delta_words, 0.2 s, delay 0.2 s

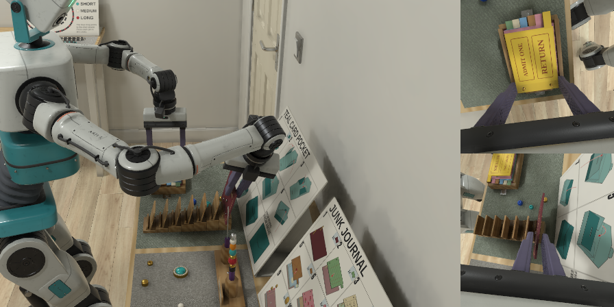R 28 740 1155, -27 87 42, 96 26 9, 17. L -180 811 1448, 0 100 0, -100 0 -9, 85. Base. Camera 865, 1 48 88, 100 -2 0

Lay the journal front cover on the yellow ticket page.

R right 0 L left 1 down 1 close 10 B500500500
